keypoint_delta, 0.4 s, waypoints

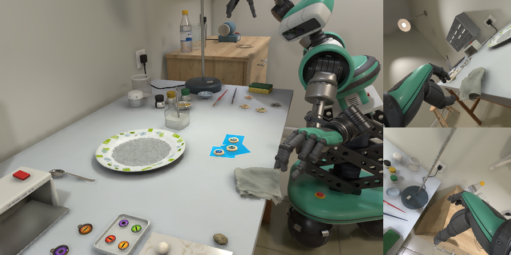R 222 91 1409, 0 100 0, -93 0 37, 96, tips 15 -12 123, 21 106 124, 4 106 125, -13 107 122, -28 104 102. L 205 361 551, -56 71 -43, 64 70 32, 42, tips 15 -19 124, 23 -75 126, 6 -76 125, -9 -40 66, -22 -39 59. Camera 414, -1 42 91, 100 3 0

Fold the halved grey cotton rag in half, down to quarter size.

R500500500 L535539499451457477469447507t500500500i500500500m500500500r500501499l500501498
